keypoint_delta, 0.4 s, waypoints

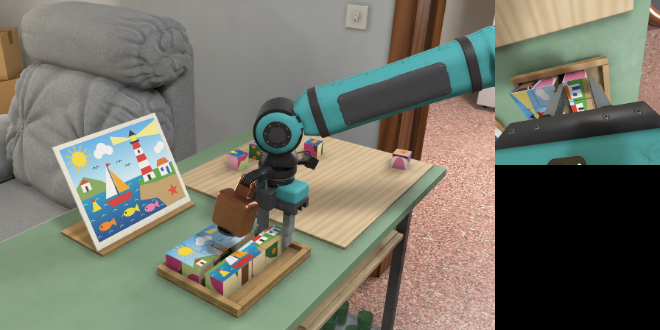R 58 536 844, 0 100 0, 80 0 -61, 43. Camera 577, 0 42 91, 100 -1 0

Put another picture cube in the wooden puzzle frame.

R501452506502501500501500498
